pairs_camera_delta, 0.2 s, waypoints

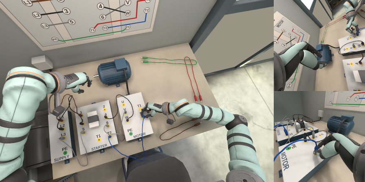R 38 131 702, -54 66 52, -71 -69 15, 0, tips 14 32 103, 15 50 105, 5 38 52. L -197 -12 505, -6 33 94, -67 69 -28, 10, tips 13 -23 104, 13 -55 106, 6 -37 62. Base. Camera 781, 6 -33 -94

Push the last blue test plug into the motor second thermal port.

R: position x=+1 y=+1 z=+1 rotation rx=+0.0 ry=+0.1 rz=-0.1 thumb thumb_x=+0 thumb_y=-2 thumb_z=+0 index index_x=-1 index_y=+1 index_z=+0 middle middle_x=+0 middle_y=+0 middle_z=+0 | L: position x=+1 y=+0 z=+0 grip=-1 thumb thumb_x=+0 thumb_y=+0 thumb_z=+0 index index_x=+0 index_y=+0 index_z=+0 middle middle_x=+0 middle_y=+0 middle_z=+0
